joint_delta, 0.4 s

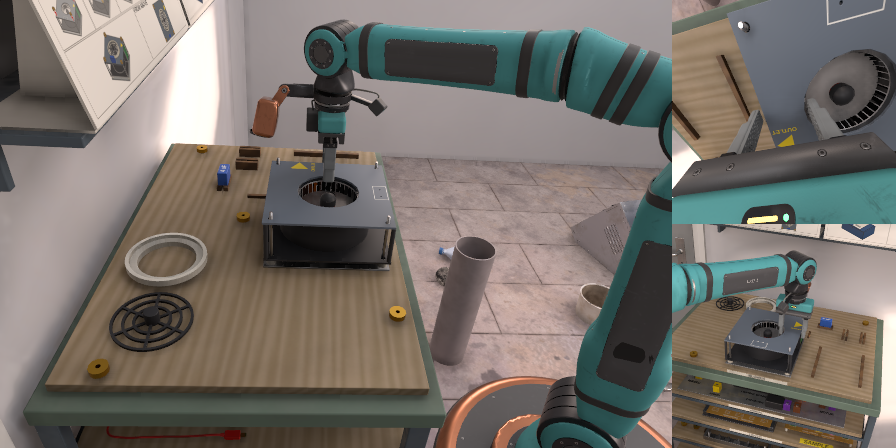R joints 27 -1 98 0 83 -34, 583 -268 115, -1 0 -100, -12 99 0, 63. Camera 528 585 560, 3 -83 -56, -99 -8 7

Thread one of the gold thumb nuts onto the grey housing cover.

R499500492501509501505
